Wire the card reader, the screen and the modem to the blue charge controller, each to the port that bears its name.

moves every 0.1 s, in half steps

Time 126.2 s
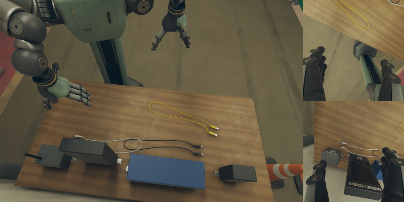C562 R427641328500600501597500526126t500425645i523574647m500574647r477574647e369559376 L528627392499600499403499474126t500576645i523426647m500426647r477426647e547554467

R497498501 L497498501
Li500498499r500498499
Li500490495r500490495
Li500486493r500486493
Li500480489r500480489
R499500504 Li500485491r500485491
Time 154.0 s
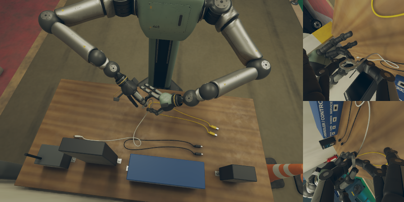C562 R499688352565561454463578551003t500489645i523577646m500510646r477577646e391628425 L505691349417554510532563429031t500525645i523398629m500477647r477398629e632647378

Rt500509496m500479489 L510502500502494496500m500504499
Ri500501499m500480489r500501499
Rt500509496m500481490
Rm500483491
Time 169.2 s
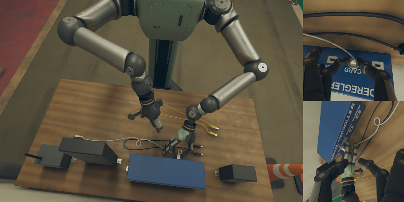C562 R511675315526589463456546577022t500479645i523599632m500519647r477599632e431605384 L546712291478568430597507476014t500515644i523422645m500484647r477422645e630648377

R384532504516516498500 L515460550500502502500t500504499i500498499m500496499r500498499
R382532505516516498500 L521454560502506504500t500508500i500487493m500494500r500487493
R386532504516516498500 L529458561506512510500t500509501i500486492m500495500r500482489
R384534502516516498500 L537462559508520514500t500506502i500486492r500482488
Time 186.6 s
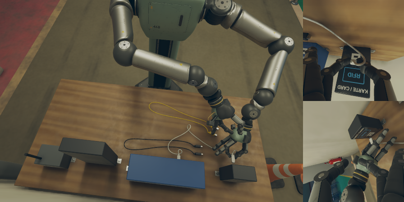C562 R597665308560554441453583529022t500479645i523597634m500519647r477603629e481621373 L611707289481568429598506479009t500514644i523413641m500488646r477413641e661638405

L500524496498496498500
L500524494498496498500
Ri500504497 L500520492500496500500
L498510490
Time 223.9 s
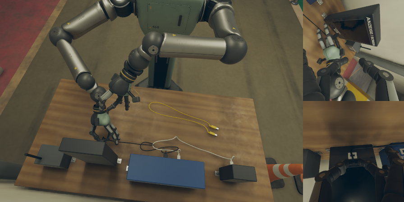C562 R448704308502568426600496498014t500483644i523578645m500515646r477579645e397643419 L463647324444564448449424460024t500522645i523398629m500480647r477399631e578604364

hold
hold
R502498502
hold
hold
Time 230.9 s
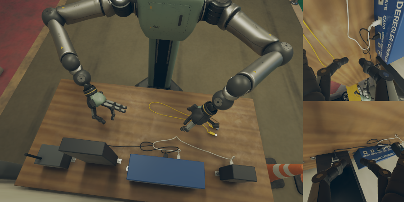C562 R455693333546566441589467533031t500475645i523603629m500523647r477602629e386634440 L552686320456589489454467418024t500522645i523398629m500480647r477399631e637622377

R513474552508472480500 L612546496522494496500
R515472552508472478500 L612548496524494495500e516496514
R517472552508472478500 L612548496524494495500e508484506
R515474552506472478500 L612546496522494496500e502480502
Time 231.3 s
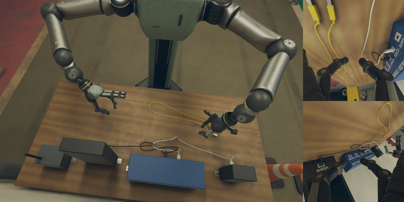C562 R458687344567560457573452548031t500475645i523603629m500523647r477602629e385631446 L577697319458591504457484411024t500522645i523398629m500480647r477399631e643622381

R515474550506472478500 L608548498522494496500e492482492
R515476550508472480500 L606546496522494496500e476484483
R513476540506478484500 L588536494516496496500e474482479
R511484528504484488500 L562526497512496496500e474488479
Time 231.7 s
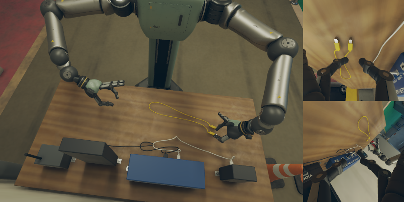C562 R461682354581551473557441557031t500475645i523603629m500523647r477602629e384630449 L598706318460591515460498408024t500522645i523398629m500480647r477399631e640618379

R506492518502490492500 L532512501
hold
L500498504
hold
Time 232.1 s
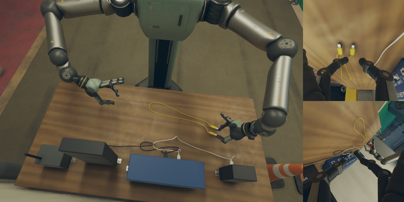C562 R462682355583549476553439559031t500475645i523603629m500523647r477602629e384630449 L600707318461591516461500408024t500522645i523398629m500480647r477399631e638618378

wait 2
L498500502
R500500500
L498500504
hold
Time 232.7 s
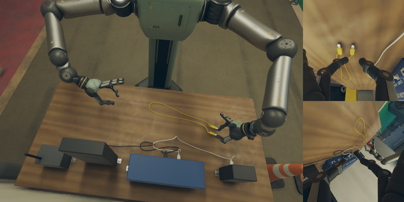C562 R462682355583549476553439559031t500475645i523603629m500523647r477602629e384630448 L600707318461591516461500408024t500522645i523398629m500480647r477399631e638618378

hold
hold
L498506504
L496516506
L492524508502502500500
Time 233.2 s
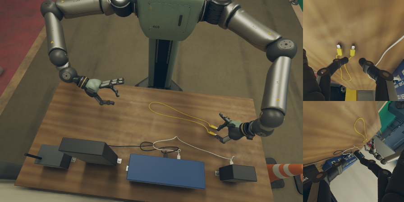C562 R462682355583549476553439559031t500475645i523603629m500523647r477602629e384630448 L599709319461591516461500408024t500522645i523398629m500480647r477399631e638619378

L490530510
L492534510
L496532506
L498526504
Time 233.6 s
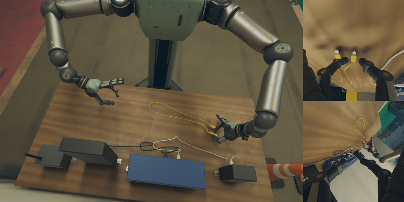C562 R462682355583550476553439559031t500475645i523603629m500523647r477602629e384630448 L598717320461591518460501408024t500522645i523398629m500480647r477399631e637623377

L498518502
hold
Lm500499500
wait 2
Rt500501500m500498500 Lt500496500m500504500r500498498
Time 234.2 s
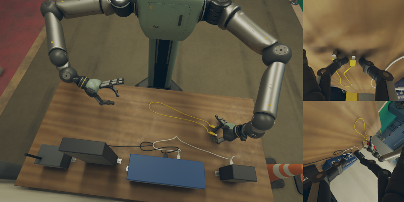C562 R462682355583549476553439559031t500475645i523603629m500523647r477602629e384630448 L598719320461591517460500408023t500522645i523398629m500481647r477399631e637624377

Rt500506498i500498501m500491497r500498502 Lt500495500m500505500
Rt500502500i500499500m500498500r500501500 Lt500495500m500505500
Rt500505499m500494498r500499501 Lt500494500m500505500
Rt500500501i500502499m500503501r500500499 Lt500494500m500505500
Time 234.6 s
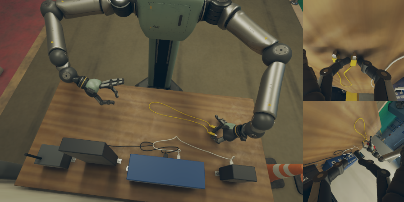C562 R462682355583549476553439559023t500478644i523601630m500519646r477603629e384630448 L597719320461591517460500408014t500518645i523398629m500486647r477400631e637624377

Lt500496499m500505498
Rr500504497 L502502504t500485493i500504503m500522489r500500499
Rt500499500r500504496 Lt500476487i500506505m500535478r500503503
R512498502 L502484504i500506505r500506505
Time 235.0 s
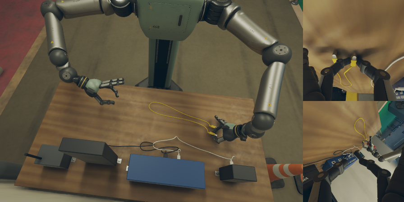C562 R462682355583550476553439559025t500478645i523603629m500521646r477602630e384630448 L598719320461591517460500408007t500514644i523401632m500489646r477403634e637624377

R532498501r500501499 L502454504i500506505m500533480r500506505
R554498503500498500500 L484432508494502504500t500483492i500506505m500526486r500507505
R570498503500496500500 L456422523484508510500t500490496i500507505m500518492r500506504
R580498502500496500500e509510458 L433432537474514517500i500507504m500517492
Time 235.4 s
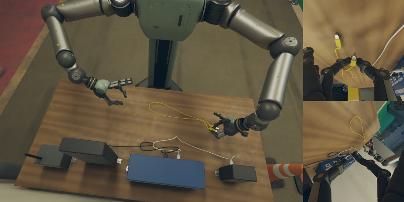C562 R474682355584549477552439560026t500477645i523603629m500521646r477603629e385632444 L591705323457590511457491410008t500514644i523409638m500488646r477410639e644619382

R582498502500496500500e511510454 L415450548466518523500i500507504r500504503
R580498502e515522452 L405464552463518527500t500487495i500507504m500521490r500504502
R582500500498496500500e517526454 L399468552461520529500t500484493i500507504m500525487
R580500500498496500500 L399470550463520527500t500482492i500507504m500528485r500501500
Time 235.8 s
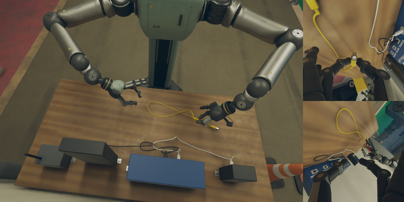C562 R492682355584550480550439562026t500477645i523603629m500521646r477602629e388636435 L570697333442581495449458425008t500514644i523417643m500489646r477415642e656621395

R580498500500496500500 L399472552463520527500t500480490i500506503m500531482r500503501
R580498500 L399470552463520527500t500478489m500533480r500504502
R580502498500498500500 L399470552463520529500t500477488i500503501m500534479r500505503e508518512
R580504494 L411474546467516525500t500478489m500533480r500505502
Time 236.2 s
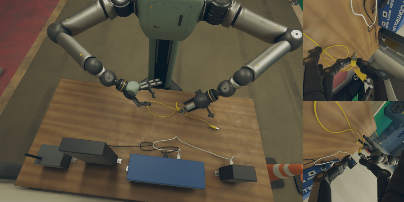C562 R510683354585550482549439562026t500477645i523603629m500521646r477602629e394641423 L547690344426565484450431448007t500514644i523422645m500489646r477419644e660625400

R578504488 L433480535474512519500
R570504487 L456486523482508512500
R552504489 L482494510492504506500
R532502495 Lt500484493i500501500m500526487r500502501
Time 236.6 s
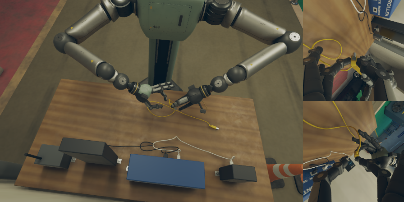C562 R524684351585550482549439562026t500477645i523603629m500521646r477602629e402646412 L540688347421558481453422458007t500514644i523423645m500489646r477422645e660628400

L500500502t500490496i500502501m500517493r500503501
Lt500491497i500501500m500515494r500502501
hold
Li500499500r500499500
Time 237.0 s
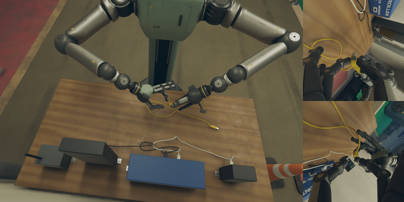C562 R524684351585550481549439562026t500477645i523603629m500521646r477602629e403647410 L540688347421558481453422458009t500515645i523423645m500488646r477423646e660628400

hold
hold
Lt500491497m500514494
Lt500492497
hold
Lm500513494
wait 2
R506502504500498498500e502498496
R512506506500498496500
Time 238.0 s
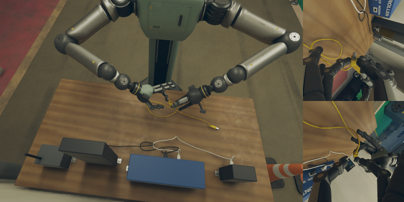C562 R525684351585549482548439562026t500477645i523603629m500521646r477602629e403646410 L540688347421558481453422458009t500515645i523423646m500488646r477423645e660628400

R520508506500500494500
R524512505500500494500
R526512503500498494500
R524512501
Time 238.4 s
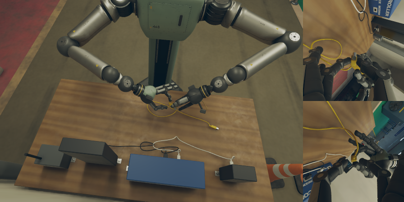C562 R530686352587545483545437563026t500477645i523603629m500521646r477602629e405650409 L540688347421558481453422458009t500515645i523423646m500488646r477423645e660628400

R520510500
R514504500
R506500502
hold
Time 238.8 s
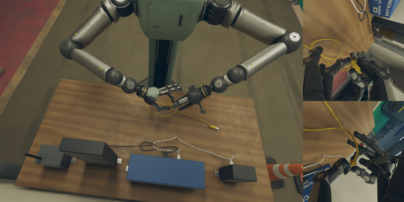C562 R533688352588545483545436563026t500477645i523603629m500521646r477602629e408652407 L540688347421558481453422458009t500515645i523423646m500488646r477423645e660628400

hold
R500498502t500503500m500497500
Rt500505500m500494500
hold
Rt500505500
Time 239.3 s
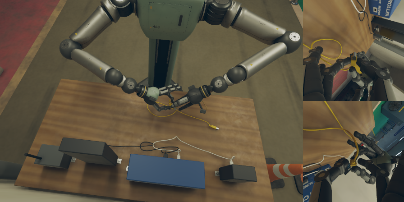C562 R533688352588545483545436563020t500480645i523603629m500518646r477602629e408652407 L540688347421558481453422458009t500515645i523423646m500488646r477423645e660628400

Rt500505500m500496500
Rt500505500m500496500
Rt500503499m500495499
Rt500515493i500497503m500477489r500496503
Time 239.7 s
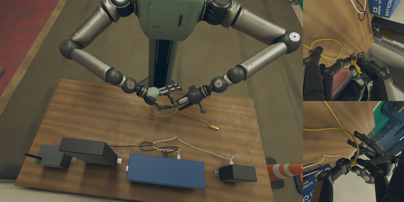C562 R533688352588545483545437563012t500484645i523603629m500514647r477602629e408652407 L540688347421558481453422458009t500515645i523423646m500488646r477423645e660628400

Rt500526486i500494505m500463476r500494505
Rt500526485i500494505m500462474r500494505
Rt500526486i500494505m500463476r500494505
Ri500494505m500464478r500494505
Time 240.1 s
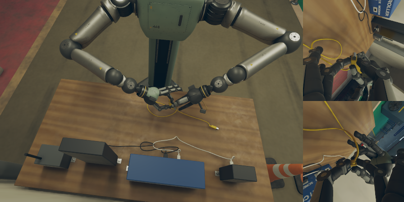C562 R533688352588545483545437563008t500486644i523597634m500512645r477596634e408652407 L540688347421558481453422458009t500515645i523423646m500488646r477423645e660628400

Ri500494505m500464477r500493505
Ri500494504r500493504
Ri500496503r500494504
Rt500525487i500497502r500493504 Lt500496498m500507497
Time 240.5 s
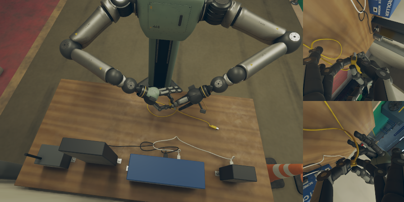C562 R533688352588545483545436563008t500486644i523590639m500512646r477588640e408652407 L540688347421558481453422458009t500515645i523423646m500488646r477423645e660628400

Ri500496502r500493504 Lt500499500m500501500
Ri500498501r500495503 Lt500501500m500499500
Ri500498501r500496502
Ri500496502 Lt500501500m500499500
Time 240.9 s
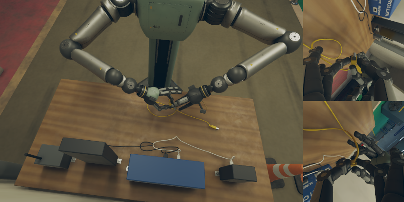C562 R533688352588545483545436563008t500486644i523586641m500512646r477581644e408652407 L540688347421558481453422458013t500517645i523423646m500486647r477423645e660628400

Lt500501500
Lt500505500i500498499m500495500r500498499
Ri500496502r500499500 Lt500508500i500487493m500493500r500487493
Li500484491m500493500r500486492
Ri500497501r500498500 Lt500503500i500484490r500486492
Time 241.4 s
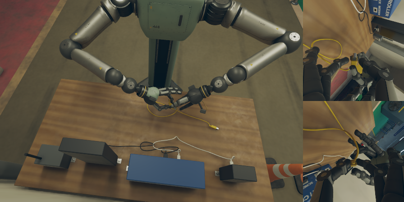C562 R533688352588545483545436563008t500486644i523581644m500512646r477579645e408652407 L540688347421558481453422458024t500522645i523413641m500481647r477414641e660628400

Li500487491r500487491
Ri500498501r500499501 Li500490492r500489492
L512490506i500493494r500491493
L534474511i500496496
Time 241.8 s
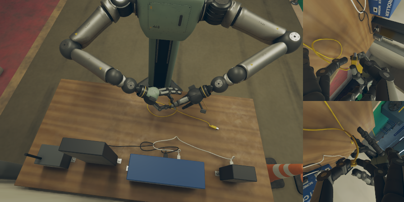C562 R533688352588545483545436563008t500486644i523579645m500512646r477579645e408652407 L541688348421558481453422458027t500523645i523400631m500479647r477400632e661628401

R490500500498504502500 L554452513502498498500i500497498
R472502497496512508500 L568432513506494496500
R454504481494524518500 L566418505514488490500
R443508457493538528500 L556406493522482484500
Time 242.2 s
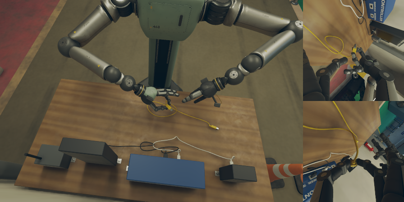C562 R528689349582550473555442560008t500486644i523579645m500512646r477578645e405650410 L555674349424562480453426452027t500523645i523397629m500479647r477397629e667622413

R441512441491544532500 L518414478526476479500
R441512435489546534500 L465434459530470477500e442442403
R441512433491546534500 L423454448533470475500e405428366
R441512433491548534500 L403464444531470475500e377428363
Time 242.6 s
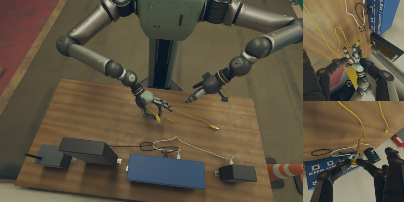C562 R514692335554565446584463539008t500486644i523579645m500512646r477578645e407646405 L550659342439577482455447428027t500523645i523397629m500479647r477397629e656610396

R441514435489548534500 L397470446529470475500e361430379
R443512437489548536500 L397472450530470477500e346432399
R449518431491542532500e565490441 L399472450530470477500
R456534419493534526500e561498451 L399472450530470477500e319432442
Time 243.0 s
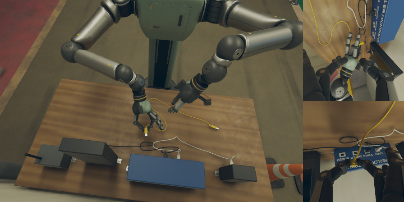C562 R501696319516568429599487509008t500486644i523579645m500512646r477578646e417643394 L529654329457590490467473410027t500523645i523397629m500479647r477397629e624596374

R468544423494524518500e549508467 L409476456526474479500e327432470
R483542440 L429482465520480484500e354446491
R493528464 L458486479510488490500e406468502
L484492494502494496500e456488501
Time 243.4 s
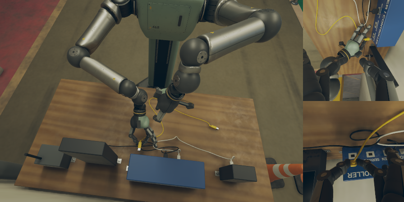C562 R496705305502567426600495499008t500486644i523579645m500512646r477578645e424645390 L513650321469595499479492403027t500523645i523397629m500479647r477397629e594584371

R506498500 L502496502e490500500
hold
hold
hold
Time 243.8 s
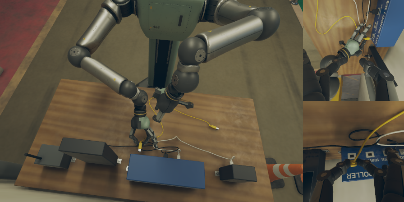C562 R496705304503567426600495499008t500486644i523579645m500512646r477578645e424645390 L513650321470595498480492402027t500523645i523397629m500479647r477397629e593583371

hold
hold
hold
hold
hold
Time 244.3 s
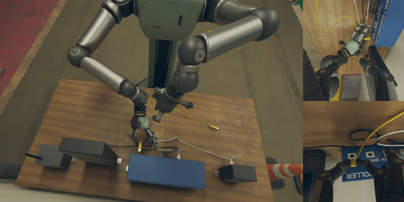C562 R496705304503567426600495499008t500486644i523579645m500512646r477578645e424645390 L513650321469595498480491402027t500523645i523397629m500479647r477397629e593583371

R502498502 L502498502
R504498504
L504498504
R502498502
hold
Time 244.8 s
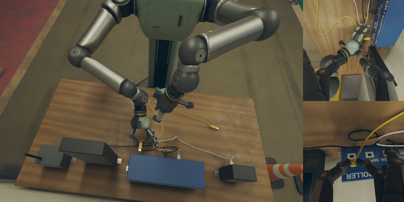C562 R497705304503567426600495499008t500486644i523579645m500512646r477578645e424645389 L514650321469595498480491402027t500523645i523397629m500479647r477397629e594583371

R500500502t500528484i500499500m500459471r500500499 L500498502
R500506500t500533479m500454463
R500512498t500534479m500453462
R500520496500500502500t500534478m500453461
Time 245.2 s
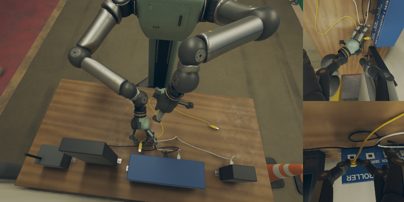C562 R497707304503567426600495499008t500486644i523577645m500512645r477577645e425646390 L513650321470595498480491402027t500523645i523397629m500479647r477397629e593583371

R500526494
R500524492
R500522490
R500512488
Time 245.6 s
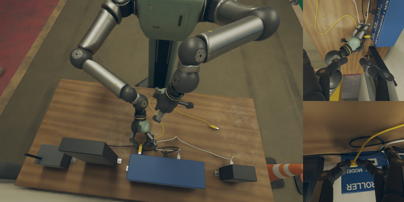C562 R496712302502568426600496499008t500487644i523577645m500512645r477578645e426647389 L513650321470595498480491402027t500523645i523397629m500479647r477397629e593583371

R500502488
hold
hold
hold
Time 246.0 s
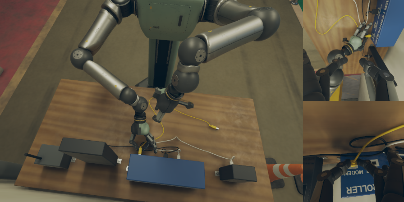C562 R496713300502567426600496499008t500487644i523578645m500512645r477578645e427647389 L513650321470595498480491402027t500523645i523397629m500479647r477397629e594583371

hold
R500496500
hold
R500498496
R500498492
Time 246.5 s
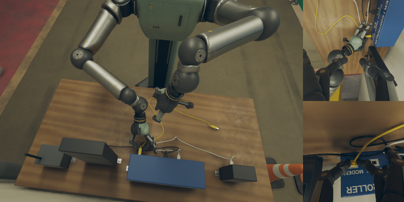C562 R496713299502567426600496499008t500487644i523578645m500512645r477578645e427647389 L513650321470595498480491402027t500523645i523397629m500479647r477397629e594583371

R500496490
R498496490
R498496488
R498496486
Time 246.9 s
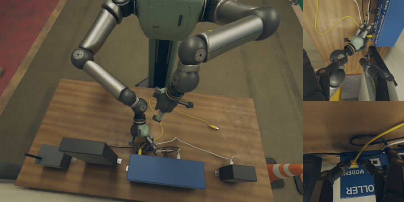C562 R496713297502568426600496499008t500487643i523578645m500512645r477578645e427647388 L513649321470595498480491402027t500523645i523397629m500479647r477397629e593583371

R498496490
hold
hold
R496494486
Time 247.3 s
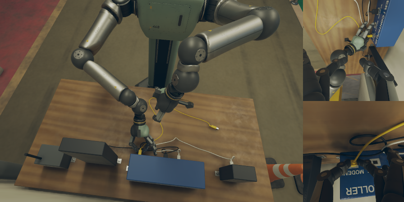C562 R496713297502568427600496499007t500487643i523578645m500512645r477578645e428647388 L513649321470595498480491402027t500523645i523397629m500479647r477397629e593583371

R496494482
R496494480
R494492478
hold
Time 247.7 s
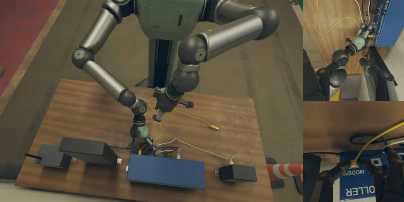C562 R496713296503568427600496500007t500487643i523578645m500512645r477578645e428647388 L513649322470595498480491402027t500523645i523397629m500479647r477397629e593583371

R496492484
hold
hold
R498494490
R498494496
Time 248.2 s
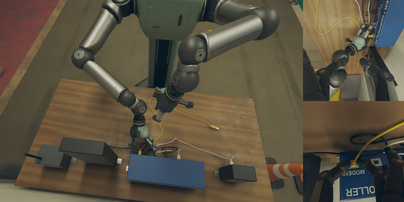C562 R495713296503568427600496500007t500487643i523578645m500512645r477578645e428647388 L513649321470595498480491402027t500523645i523397629m500479647r477397629e593583371

R500494502e504496498
R500496506e502494498
hold
hold
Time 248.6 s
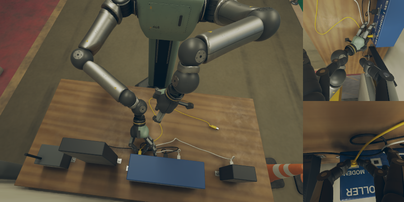C562 R495713296502568426600496499007t500487643i523578645m500512645r477578645e428646388 L513650321469595498480492402027t500523645i523397629m500479647r477397629e594583371

hold
hold
Rt500530482i500502499m500456467r500502499 L528514505502502502500
Rt500515492i500512494m500473485r500510495 L556532509502504502500
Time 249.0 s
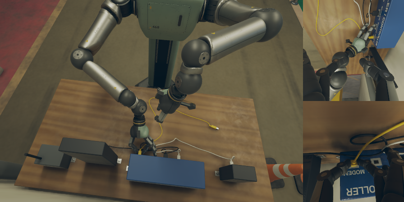C562 R495713296503567426600495499008t500487643i523579645m500512646r477579644e428646388 L517652321469595499479492403027t500523645i523397629m500479647r477397629e596584371

R502496504500502502500t500497500i500514492m500498498r500518490 L582548508502504504500
R502494508t500490502i500518489m500508501r500517490 L596558510504504504500
R501480528t500490502i500514490m500510501r500513491 L604562510504506504500
R497462550500498498500t500491501i500511491m500510501r500510492 L602562512504508504500
